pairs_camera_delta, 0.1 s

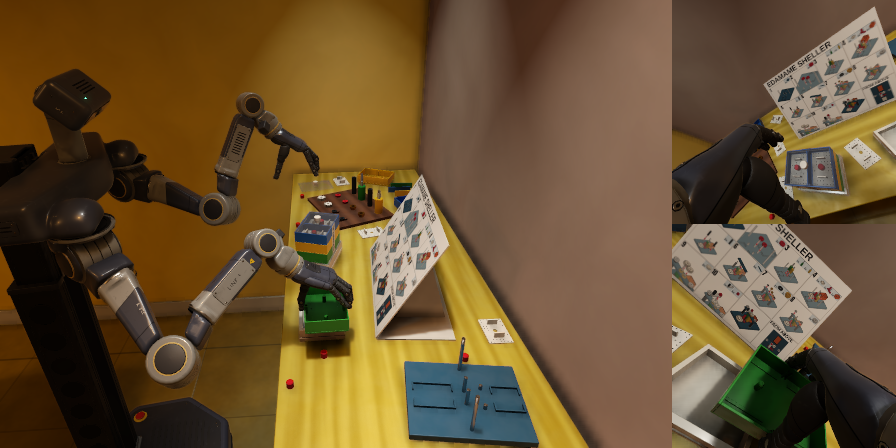R -25 197 1105, 15 87 47, 98 -18 2, 96, tips 15 -14 121, 21 105 125, 4 101 125, -13 102 122, -28 96 107. L -119 -150 1312, 2 89 46, -98 11 -18, 96, tips 15 12 123, 21 -106 124, 4 -106 125, -12 -107 122, -28 -104 102. Base. Camera 795, -2 -89 -46

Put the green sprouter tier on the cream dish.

R: position x=-2 y=-8 z=+38 rotation rx=+0.0 ry=+0.5 rz=+0.4 grip=-9 thumb thumb_x=-3 thumb_y=+7 thumb_z=+1 index index_x=+0 index_y=-10 index_z=+3 middle middle_x=+0 middle_y=-5 middle_z=+0 ring ring_x=+0 ring_y=-3 ring_z=+0 little little_x=+0 little_y=+1 little_z=-1 | L: position x=+0 y=+0 z=+1 rotation rx=-0.1 ry=+0.0 rz=-0.1
